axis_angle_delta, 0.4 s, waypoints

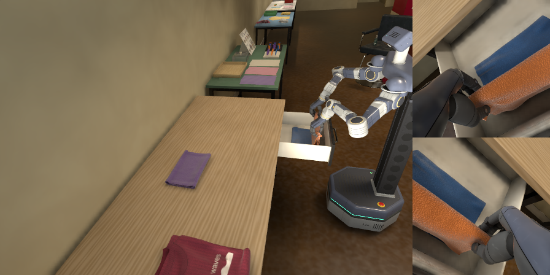R 422 -120 787, -24 0 -97, 97 0 -24, 7, tips 18 36 124, 22 59 126, 3 57 125, -12 52 122, -28 53 109. L 423 134 787, -24 0 -97, -97 0 24, 7, tips 16 -37 124, 22 -59 125, 4 -59 124, -12 -54 122, -28 -56 109. Base. Camera 618 1806 1801, 30 -79 -54, -95 -30 -9

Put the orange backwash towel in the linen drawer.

right position: 7.3 0.0 -5.3; rotation: 0.03 1.00 0.06 6.2; gripper: 0.0; thumb: 0.0 2.3 -0.9; index: -0.1 -1.4 -0.5; middle: 0.1 -0.6 -0.2; ring: 0.0 0.0 0.0; little: 0.0 0.0 0.0
left position: 7.3 0.0 -5.3; rotation: 0.02 1.00 -0.01 6.5; gripper: 0.0; thumb: 0.1 -2.1 -0.9; index: -0.1 1.1 -0.4; middle: 0.0 0.5 -0.2; ring: 0.0 0.0 0.0; little: 0.0 0.0 0.0
